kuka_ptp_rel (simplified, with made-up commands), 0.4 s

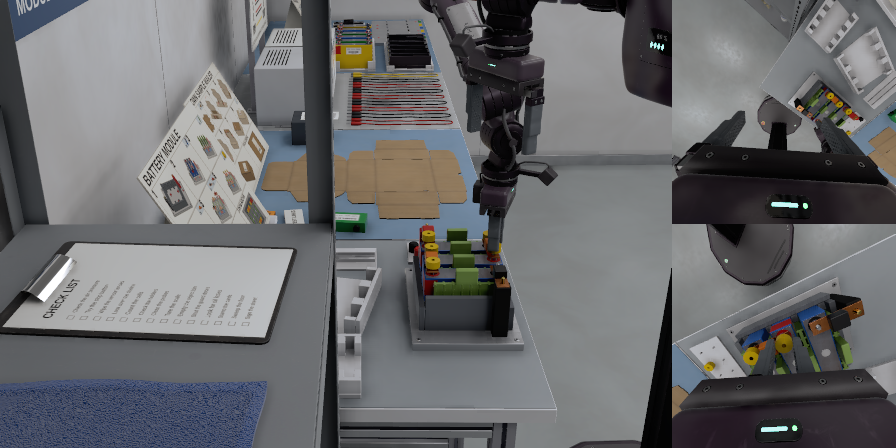R joints 91 42 -127 118 -57 -15 -147, 350 -176 150, 0 0 -100, 79 62 0, 25. L joints 121 5 -111 79 -79 34 161, 511 -6 439, 0 0 -100, 0 -100 0, 110. Torso joints 915. Base. Camera 1296 849 829, -46 -78 -42, -86 51 -2

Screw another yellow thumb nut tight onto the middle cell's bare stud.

R: PTP_REL {A1 -0.78, A2 0.65, A3 0.97, A4 -0.08, A5 -0.53, A6 -0.21, A7 5.18}
R: GRIP(14.5)
L: PTP_REL {A1 0.00, A2 -0.05, A3 -0.01, A4 -0.06, A5 -0.01, A6 0.02, A7 -0.02}
